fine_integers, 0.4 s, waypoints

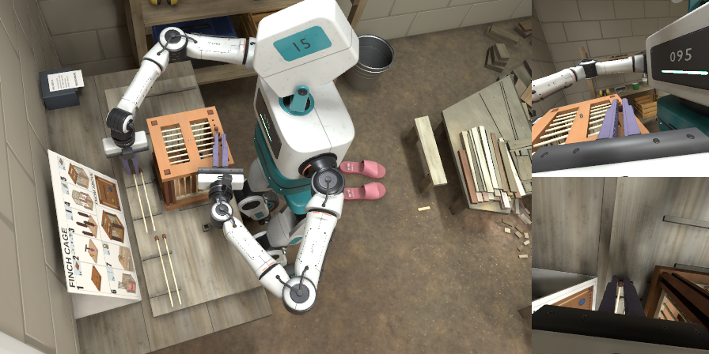R 550 -113 901, 0 7 -100, -100 1 0, 15. L 280 -25 1119, -27 -96 -6, -96 27 -1, 11. Base. Camera 542 706 2328, -26 -41 -87, -94 32 12
55029,-11332,90073,-21789,21970,805,1478,28023,-2545,111851,10414,-13819,9876,1061,0,0,0

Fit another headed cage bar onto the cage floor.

55029,-11332,89273,-21775,21964,805,1478,28035,-2546,111869,10477,-13889,9855,0,-23,0,0
